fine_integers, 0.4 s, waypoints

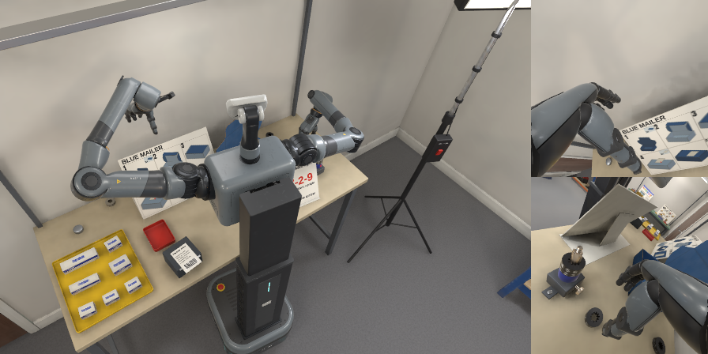R 392 -496 986, -1 0 -100, -32 95 0, 71, tips 17 3 124, 27 90 125, 6 90 124, -13 40 66. L 431 263 1334, -1 0 -100, -94 -34 1, 96, tips 17 13 122, 29 -106 123, 6 -107 125, -18 -107 121. Base. Camera -695 363 2290, 56 -32 -76, -44 -89 5
39241,-49587,98583,5116,-30944,3,7079,1662,273,12391,2750,8984,12472,560,9020,12437,-1308,3994,6639,43051,26325,133384,25721,-17982,-130,9600,1687,1264,12196,2906,-10598,12349,560,-10690,12459,-1799,-10703,12099,0,0,0

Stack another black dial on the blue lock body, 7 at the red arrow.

39547,-49451,91522,7214,-30632,105,7070,1658,303,12393,2780,8998,12472,560,9037,12439,-1331,4009,6572,42943,26333,133413,25718,-17979,-128,9600,1684,1264,12196,2906,-10598,12349,560,-10690,12459,-1799,-10703,12099,2,-1,1
